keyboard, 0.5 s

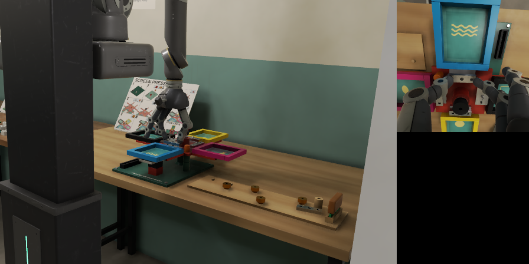R -77 337 1382, 1 100 0, -83 0 55, 44, tips 0 -34 175, 30 95 176, 0 34 178, -30 94 176. Base. Camera 1267, 1 22 97, 100 -5 0

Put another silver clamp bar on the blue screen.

> f10 x15
